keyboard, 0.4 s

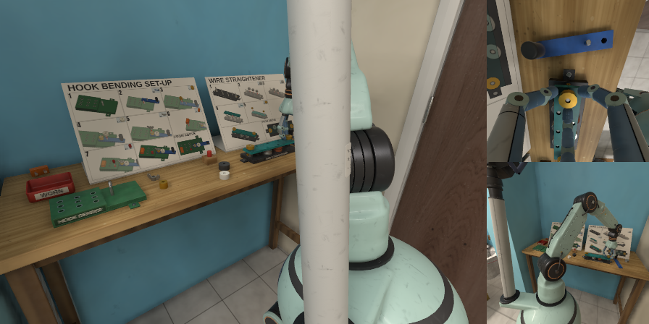R 188 305 957, 0 100 2, 19 1 -98, 37, tips 0 -26 146, 23 13 147, -23 13 147. Base. Camera 364, 1 41 91, 100 -2 0

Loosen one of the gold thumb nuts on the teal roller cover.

> e3 x3 thumb 0 2 0 index -2 -1 0 middle 3 -2 1
